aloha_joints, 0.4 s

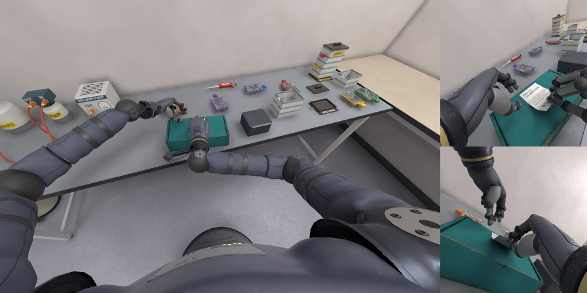R joints 44 15 -76 105 -35 -86 80, 574 9 124, 70 -6 -71, 71 -5 71, 0, tips 15 39 124, 24 50 125, 6 50 125, -10 43 56, -22 42 51. L joints 63 39 -70 86 76 -32 22, 645 68 131, 5 -50 -86, -88 38 -27, 25, tips 15 -27 124, 24 -67 125, 6 -67 125, -10 -40 66, -21 -39 59. Torso joints 664. Base. Camera 122 -13 585, 58 -10 -81, -18 -98 0
[1.102, 0.680, -1.228, 1.506, 1.327, -0.566, 0.383, 0.26, 0.015, -0.027, 0.124, 0.024, -0.067, 0.125, 0.006, -0.067, 0.125, -0.010, -0.040, 0.066, -0.021, -0.039, 0.059, 0.762, 0.262, -1.334, 1.827, -0.609, -1.506, 1.398, 0.00, 0.015, 0.039, 0.124, 0.024, 0.050, 0.125, 0.006, 0.050, 0.125, -0.010, 0.043, 0.056, -0.022, 0.042, 0.051, 0.664, 0.000, 0.000, 0.000]

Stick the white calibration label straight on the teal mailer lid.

[1.091, 0.591, -1.274, 1.482, 1.175, -0.531, 0.524, 0.27, 0.015, -0.026, 0.124, 0.024, -0.068, 0.125, 0.006, -0.067, 0.125, -0.010, -0.041, 0.066, -0.021, -0.039, 0.059, 0.735, 0.265, -1.352, 1.809, -0.640, -1.494, 1.429, 0.00, 0.015, 0.047, 0.121, 0.022, 0.045, 0.123, 0.006, 0.046, 0.123, -0.010, 0.043, 0.056, -0.021, 0.042, 0.051, 0.663, 0.000, 0.000, 0.000]
